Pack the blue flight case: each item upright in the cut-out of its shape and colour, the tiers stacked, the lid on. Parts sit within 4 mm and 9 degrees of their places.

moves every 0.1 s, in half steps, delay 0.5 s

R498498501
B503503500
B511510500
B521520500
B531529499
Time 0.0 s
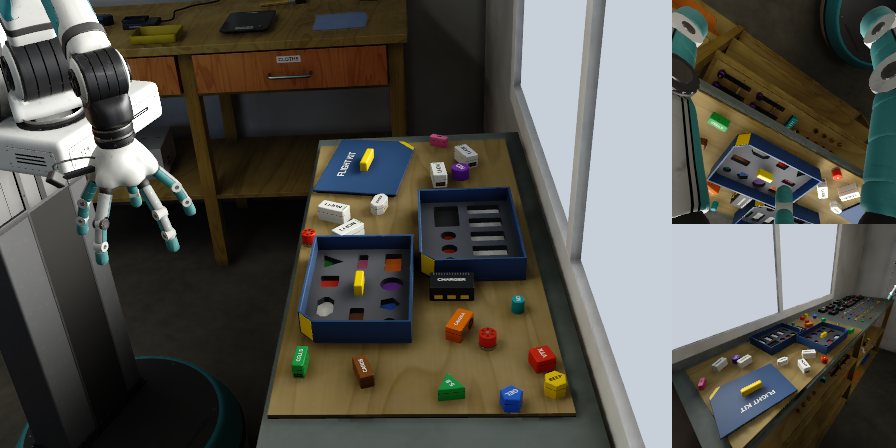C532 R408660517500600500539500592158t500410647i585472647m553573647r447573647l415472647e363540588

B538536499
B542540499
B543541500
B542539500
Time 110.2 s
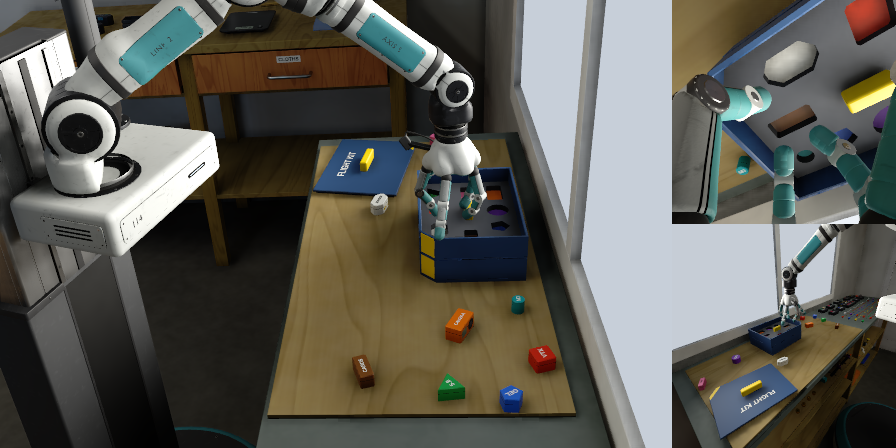C532 R537695571501600501600499502044t500470646i613463629m518524646r482525646l389464631e457570555

R443506403498492501500
R443508403500492500500
R443512405501492502500
R443518405499492503500
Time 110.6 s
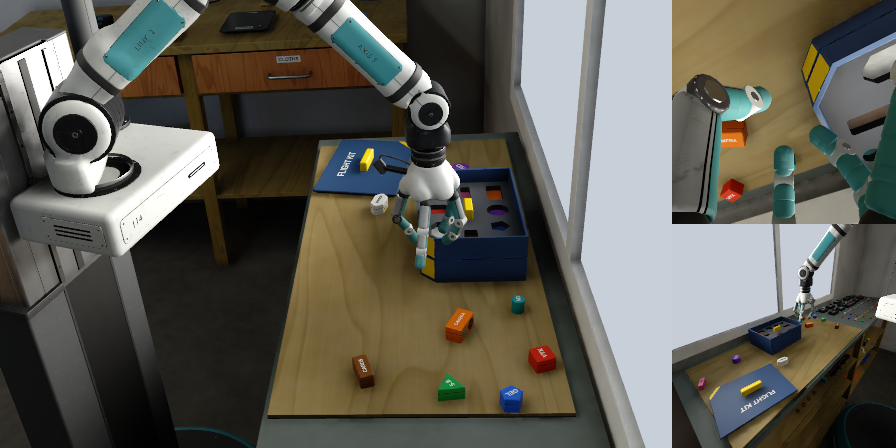C532 R525696549501600501600499508044t500470646i613463629m518524646r482525646l389464630e451561545

R445520404498494501500
R446526406498494501500
R444532409498492501500
R451540417498492501500
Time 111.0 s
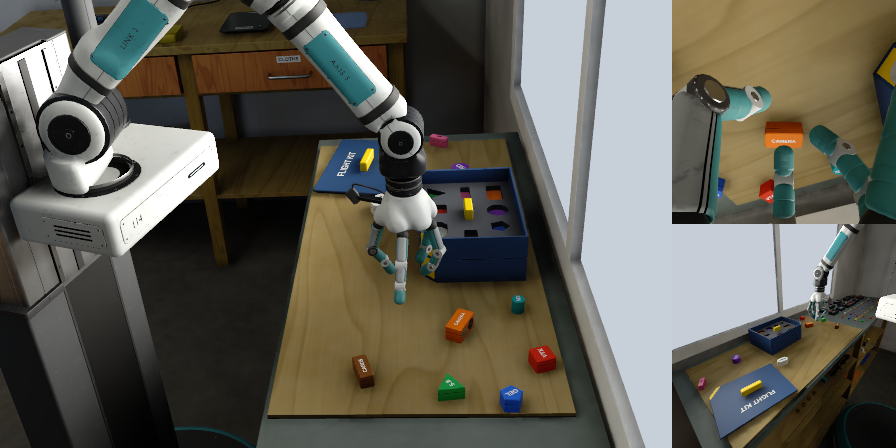C532 R513698529500600501599499514044t500470646i613463629m518524646r482525646l389464630e447557535

R458546430500494500500
R469546451
R482538472
R492526488497500499500
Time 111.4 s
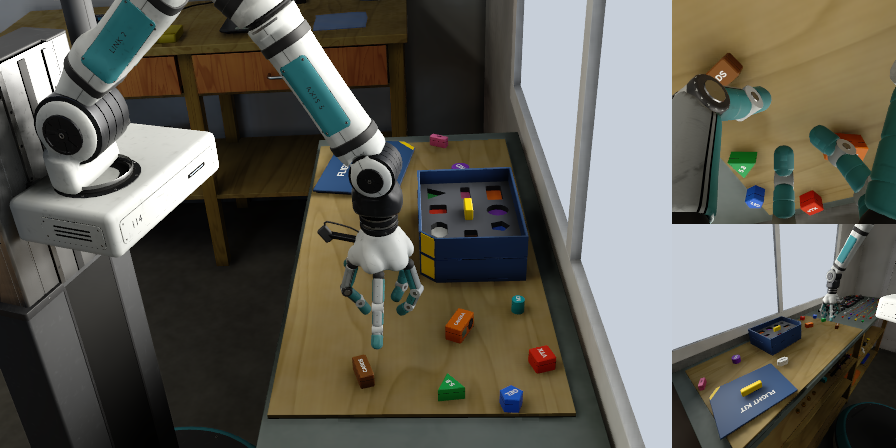C532 R501704508500600500598500520044t500470646i613463629m518524646r482525646l389464630e445558525

hold
R497500499
hold
hold
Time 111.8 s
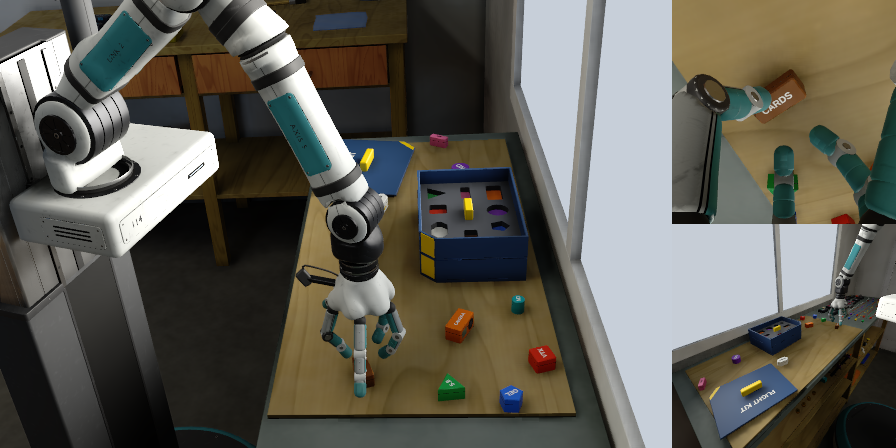C532 R495714497500600501597500523044t500470646i613463629m518524646r482525646l389464630e448563517

R496510501500498500500t500503500m498498500r502498500l499500499
R497522503501496502500t500505500m498497500r503497500
R497524503m498497500
R498520501t500505500m498497500r502496500l498499498
Rt500505500m498497500r502496500
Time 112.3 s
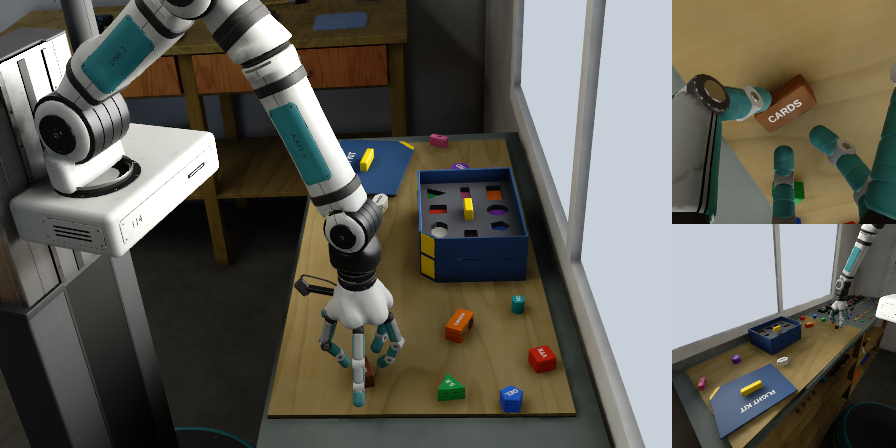C532 R495715497500600500597500523044t500470646i613463629m518524646r482525646l389464630e448564516

R497502499m498497500r502496500
Rt500505500m497497500r503496500
Rt500505500m497497500r503496500
Rt500505500m497497500r503496500
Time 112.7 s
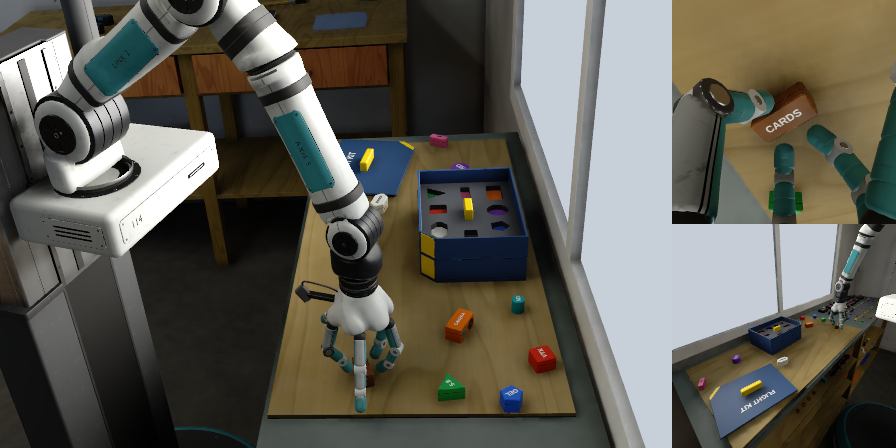C532 R494720497499600500597501524037t500475646i613463629m516522646r484522646l390464632e451567515

Rt500501500m500499500r501499500
Rt500506497m498496498r503496498l501500500
Rt500511493i496501503m495492495r505492494l503501503
Rt500515491i494502505m493490494r507489493l506502505
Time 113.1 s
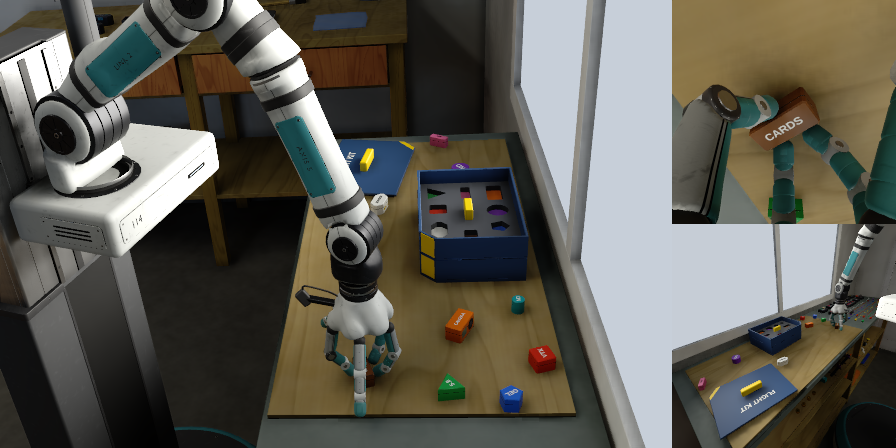C532 R494721497499600500597501524028t500480647i613463629m514519646r487518647l388464630e451568515

R498496501i494502505l506502505
R498480501i494502505m494490495r506489494l506502505
R501460504t500513493i494502505l506502505
R513442519499502498500i494502505m496490495l506502504
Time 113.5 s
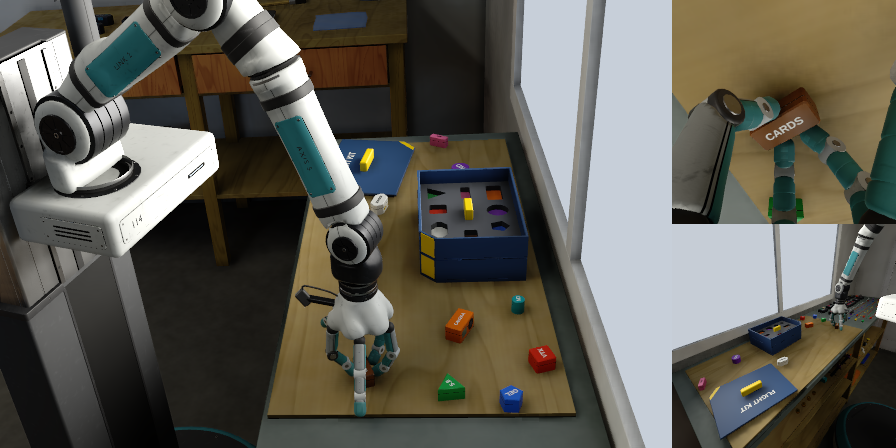C532 R494721497499600500597501524025t500482647i612463630m512518646r488517647l390464632e451568515

R523432537500504500500i494502504r506488494l503501502
R537432555500506500500i494502504l502501501
R550438568500508500500m496490495r505488494l503501502
R555448577500510500500i495502503l504501502
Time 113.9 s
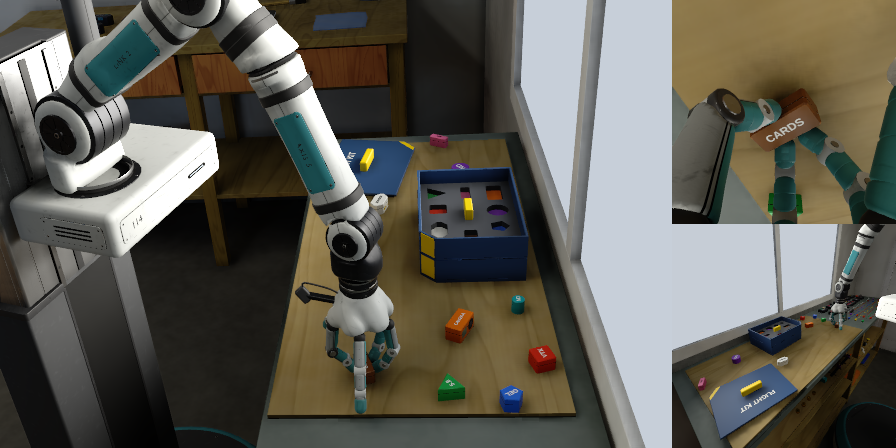C532 R495717497500600500597500524023t500482646i604466636m511517646r489517646l397466638e449565516

R557458582502510499500
R559464584502510499500l503501502
R561470583502510499500i497501501m496489495l504501502
R562474585502510499500
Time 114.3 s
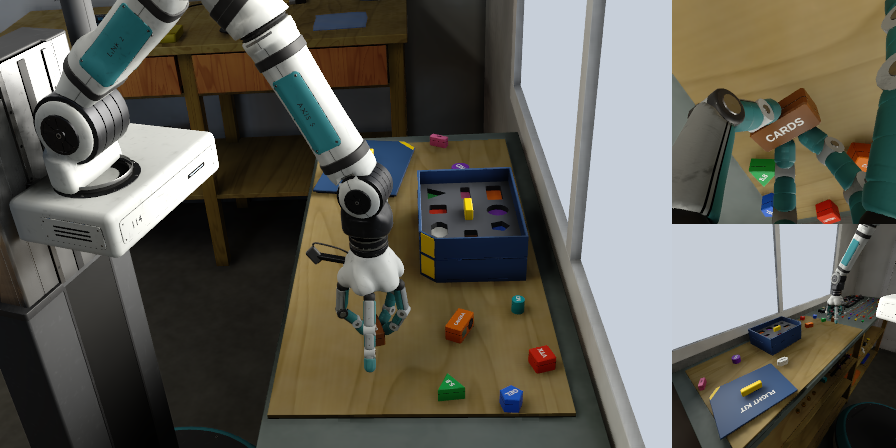C532 R503703509500600499598500520023t500482646i598468641m511517646r489517646l401468640e445558526

R561478587500510500500i497501501l502501501
R561484587500510500500i497501501r504488494l502501501
R563486587502510499500
R563488587502510499500
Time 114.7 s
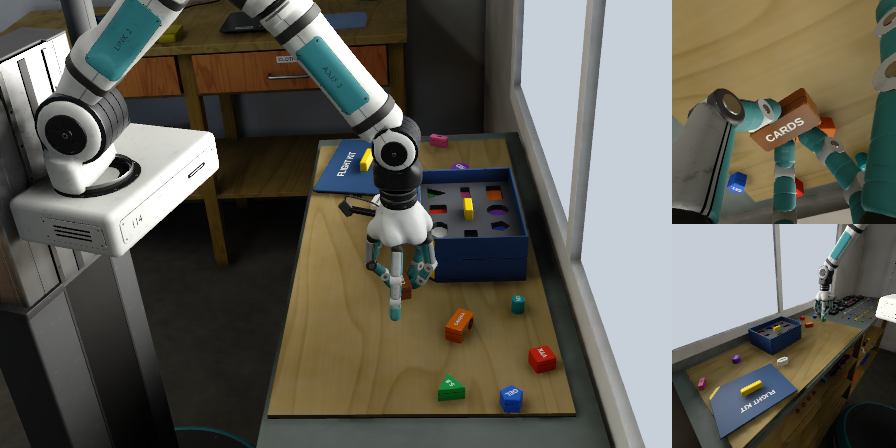C532 R516695527500600500599500512023t500482646i594470643m511517646r489517646l405469643e447558535

R561492587501510497500
R561500587501510497500
R560508585502510499500
R549526570500508500500
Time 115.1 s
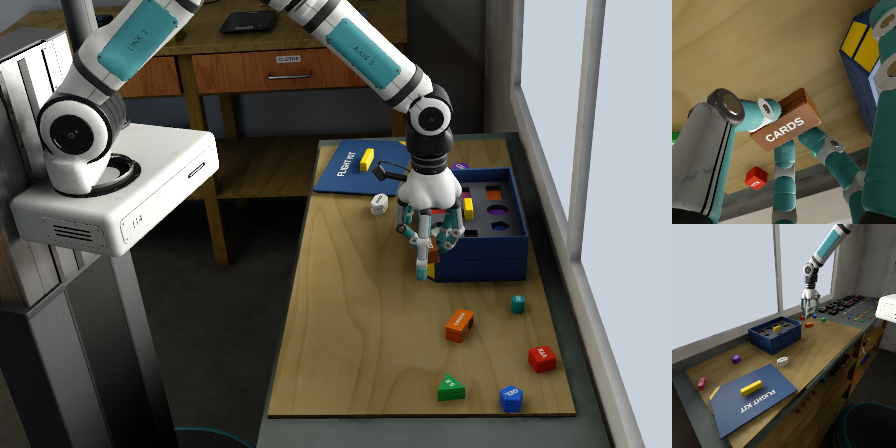C532 R530692546499600500600501504023t500482646i590471644m511517646r488517646l409470644e453563544

R536540551499506498500
R517544526
R504536507
R497520499502500499500
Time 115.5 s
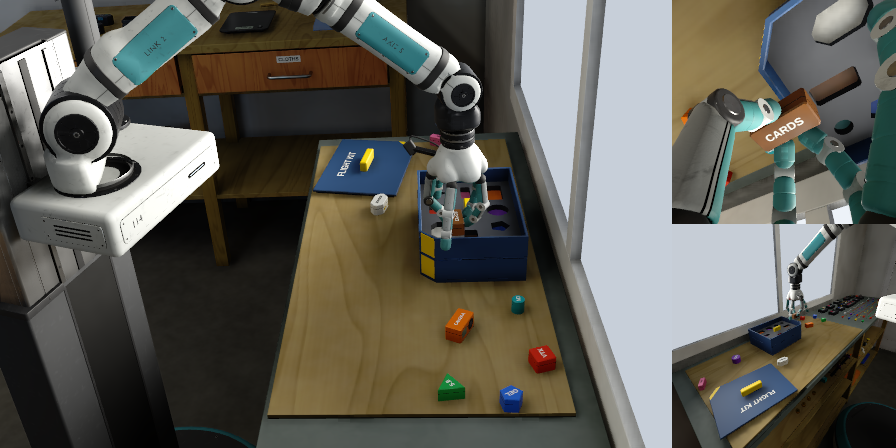C532 R544692565499600500600501497023t500482646i589471645m511517646r488517646l409470645e460573553

Rm497489495r503487494l501501500
hold
hold
R497502497502500499500
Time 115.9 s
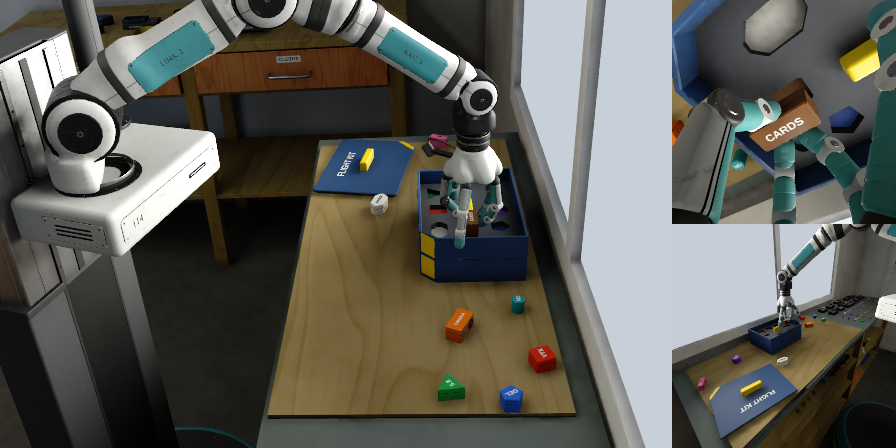C532 R549701573499600499600500494023t500482646i589471645m511517646r488517646l409470645e465582557

R498506494
R498508494
R497506499
R498506501
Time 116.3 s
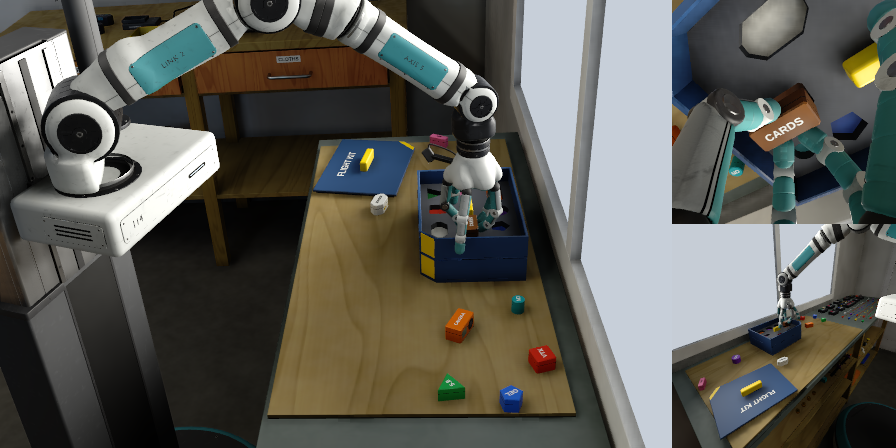C532 R549702573499600500600501494023t500482646i589471645m511517646r488516646l410471645e465583557

R498508501
R497508499m498489495l501500500
R497506499
R497504499
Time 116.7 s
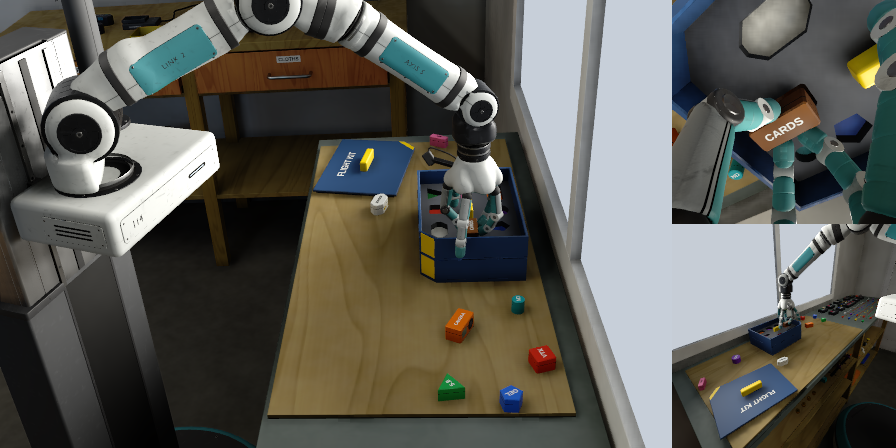C532 R549704572499600501600501494023t500482646i589471645m511517646r488516646l410471645e466584556

R497500499
hold
hold
Rt500507496m499494497r502494497
